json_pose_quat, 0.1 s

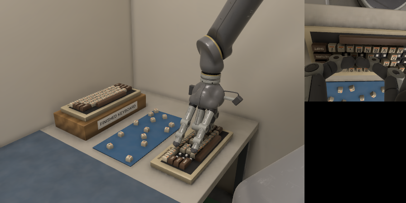R 510 -153 47, -2 6 -100, -33 94 6, 0, tips 0 -13 158, 30 125 157, 0 10 160, -30 122 160. Camera -16 405 497, 76 -51 -41, -56 -83 0
{"arm": {"position": [0.510, -0.153, 0.047], "rotation": [0.004, 0.169, -0.985, -0.032], "gripper": 0.000, "thumb": [0.000, -0.013, 0.158], "index": [0.030, 0.125, 0.157], "middle": [0.000, 0.010, 0.160], "ring": [-0.030, 0.122, 0.160]}}

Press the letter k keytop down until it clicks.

{"arm": {"position": [0.510, -0.153, 0.046], "thumb": [0.000, -0.010, 0.158], "middle": [0.000, 0.007, 0.160], "ring": [-0.030, 0.125, 0.157]}}
